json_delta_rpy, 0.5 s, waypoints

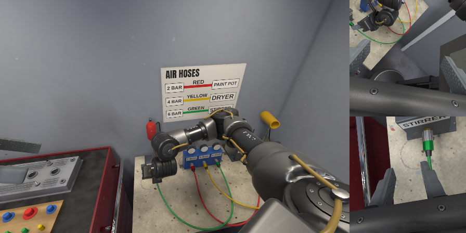R 531 -209 129, 55 3 -84, -29 -93 -23, 40. L 407 55 536, -18 -81 -56, -94 -2 34, 110. Base. Camera 122 -52 737, 68 -48 -56, -58 -82 0

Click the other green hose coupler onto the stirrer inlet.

{"right": {"position": {"x": -17.6, "y": 33.3, "z": 35.3}, "rotation": {"roll": 4.2, "pitch": -1.1, "yaw": 4.8}}, "left": {"position": {"x": 0.5, "y": 0.4, "z": -0.1}}, "base": {"forward": 0.2, "left": 0.0, "turn_left": 0.0}}
